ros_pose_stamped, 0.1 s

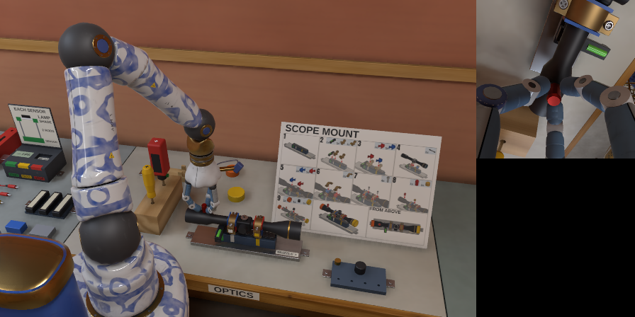R 387 -78 119, 0 1 -100, -99 15 0, 16, tips 0 -15 146, 11 7 146, -18 9 147. Base. Camera -491 -384 915, 80 19 -57, 22 -98 -3
pose: {position: {x: 0.3867, y: -0.0778, z: 0.1193}, orientation: {x: -0.652, y: 0.758, z: 0.002, w: 0.003}}
gripper: {position: 0.0165}
thumb: {thumb_x: 0.0000, thumb_y: -0.0149, thumb_z: 0.1462}
index: {index_x: 0.0113, index_y: 0.0073, index_z: 0.1462}
middle: {middle_x: -0.0180, middle_y: 0.0095, middle_z: 0.1468}
base: {forward: 0.0000, left: 0.0000, turn_left: 0.000}

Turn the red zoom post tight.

pose: {position: {x: 0.3861, y: -0.0770, z: 0.1191}, orientation: {x: -0.816, y: 0.578, z: -0.001, w: 0.003}}
gripper: {position: 0.0245}
thumb: {thumb_x: 0.0000, thumb_y: -0.0190, thumb_z: 0.1463}
index: {index_x: 0.0157, index_y: 0.0095, index_z: 0.1463}
middle: {middle_x: -0.0190, middle_y: 0.0105, middle_z: 0.1468}
base: {forward: 0.0002, left: -0.0001, turn_left: 0.000}
